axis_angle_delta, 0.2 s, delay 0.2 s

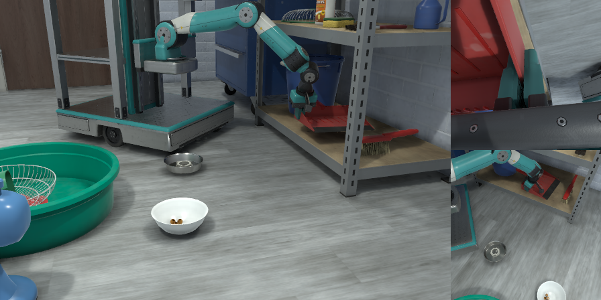R 749 31 183, -24 24 -94, -75 -66 2, 3. Camera 1277 -1507 607, -46 82 -34, 87 49 0

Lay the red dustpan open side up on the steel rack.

position: 3.6 1.4 -5.0; rotation: 0.09 -0.28 0.95 4.2; gripper: 0.0
